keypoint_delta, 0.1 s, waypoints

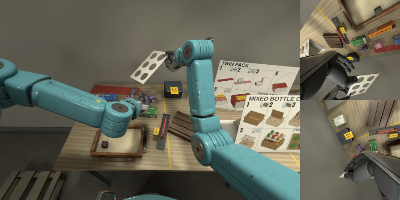R 80 279 535, -37 0 93, -1 100 -1, 0, tips 15 40 124, 23 52 124, 7 54 126. L -46 350 366, -6 0 100, -57 -82 -3, 20, tips 15 -29 124, 24 -64 125, 6 -65 126. Base. Head 0 48. Camera 649, 0 74 67, 100 0 0

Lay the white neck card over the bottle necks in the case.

R500500499t503506498i499496498m499496498 L509514502520483498510479500t500499500i500500500m500501499 B500500500 E495501
